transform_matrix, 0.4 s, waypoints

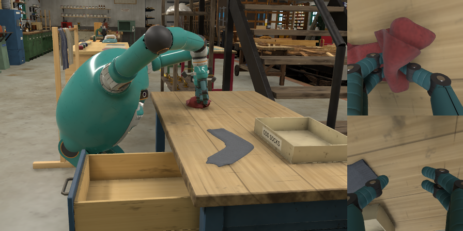R 448 -155 929, 16 4 -99, -11 99 3, 51, tips 0 -35 145, 12 33 146, -12 33 146. L 411 125 859, 1 17 -99, 1 -99 -17, 6, tips 0 -2 142, 12 -26 146, -12 -25 146. Base. Camera 484 -1645 1240, -11 96 -25, 99 12 2
right matrix: -0.981 -0.105 0.162 0.448 -0.100 0.994 0.042 -0.155 -0.165 0.026 -0.986 0.929; gripper: 0.051; thumb: 0.000 -0.035 0.145; index: 0.012 0.033 0.146; middle: -0.012 0.033 0.146
left matrix: 1.000 0.006 0.006 0.411 0.005 -0.985 0.172 0.125 0.007 -0.172 -0.985 0.859; gripper: 0.006; thumb: 0.000 -0.002 0.142; index: 0.012 -0.026 0.146; middle: -0.012 -0.025 0.146
base: 0.000 0.000 0.000

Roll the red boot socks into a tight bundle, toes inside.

right matrix: -0.981 -0.105 0.162 0.448 -0.100 0.994 0.044 -0.155 -0.166 0.027 -0.986 0.929; thumb: 0.000 -0.034 0.145; index: 0.012 0.032 0.147
left matrix: 1.000 -0.026 0.004 0.417 -0.026 -0.968 0.251 0.109 -0.002 -0.251 -0.968 0.847; gripper: 0.000; thumb: 0.000 -0.020 0.130; index: 0.012 -0.006 0.140; middle: -0.012 -0.005 0.140
